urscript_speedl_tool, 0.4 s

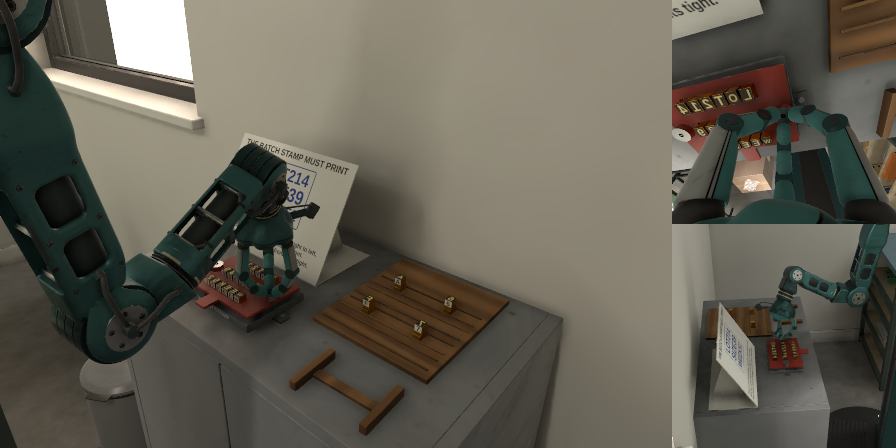R -116 472 732, 0 100 -1, 9 -1 -100, 12, tips 0 -15 152, 13 7 152, -11 7 151. Base. Camera 1426, 0 43 90, 100 0 0

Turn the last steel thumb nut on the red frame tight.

speedl(in_tool([0.000, -0.001, -0.023, 0.01, 0.00, 0.52]), a=5)
rq_move(230)
set_thumb([0.000, 0.000, 0.000])
set_index([0.000, 0.000, 0.000])
set_middle([-0.003, 0.003, 0.003])
set_base([0.000, 0.000, 0.000])
